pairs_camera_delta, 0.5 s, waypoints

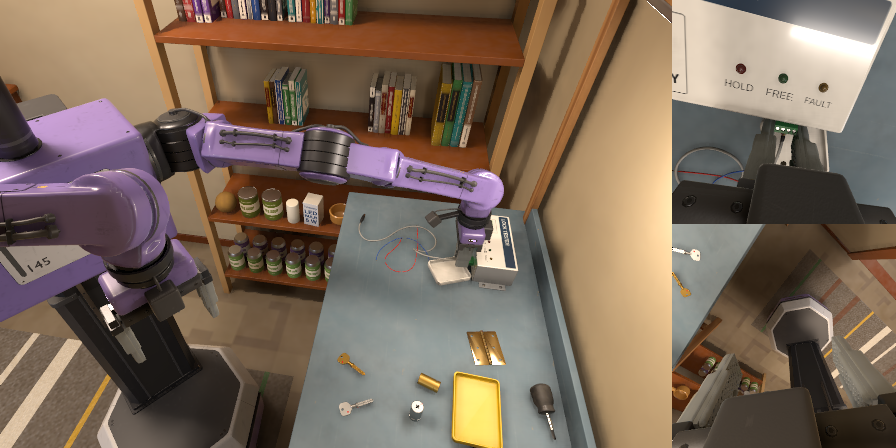R -215 136 562, 0 72 70, -77 45 -46, 94. L 298 80 1003, 2 72 69, -13 69 -71, 19. Camera 792, 0 -72 -70

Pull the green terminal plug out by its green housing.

R: position x=-3 y=-1 z=+0 rotation rx=+0.0 ry=+0.1 rz=-0.1 | L: position x=-11 y=-3 z=+2 rotation rx=+0.6 ry=+1.1 rz=+2.5 grip=-19
